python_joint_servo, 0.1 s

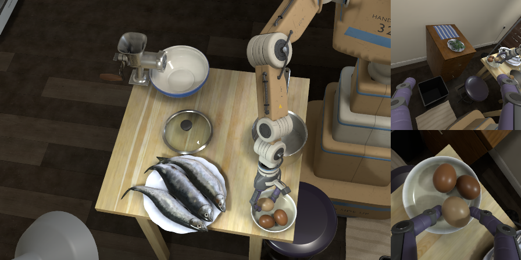R joints 98 26 -146 66 -27 12 -173, 563 -349 50, 32 4 -95, 69 -70 21, 38, tips 0 -27 146, 0 27 146. L joints 79 77 -36 123 -71 12 -145, 431 301 408, 62 -53 -57, -45 -84 29, 126, tips 0 75 146, 0 -74 147. Torso joints 487. Camera 1118 -340 1465, -48 -17 -86, -20 98 -8
right.servo_j([1.713, 0.447, -2.546, 1.146, -0.469, 0.202, -3.021])
right.gripper.move(0.038)
right.move_thumb(0.000, -0.027, 0.146)
right.move_index(0.000, 0.027, 0.146)
left.servo_j([1.376, 1.338, -0.627, 2.150, -1.240, 0.213, -2.522])
left.gripper.move(0.126)
left.move_thumb(0.000, 0.075, 0.146)
left.move_index(0.000, -0.074, 0.147)
torso.move(0.487)

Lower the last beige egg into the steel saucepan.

right.servo_j([1.832, 0.499, -2.531, 1.293, -0.543, 0.162, -2.956])
right.gripper.move(0.023)
right.move_thumb(0.000, -0.020, 0.144)
right.move_index(0.000, 0.018, 0.144)
left.servo_j([1.376, 1.339, -0.626, 2.151, -1.239, 0.213, -2.522])
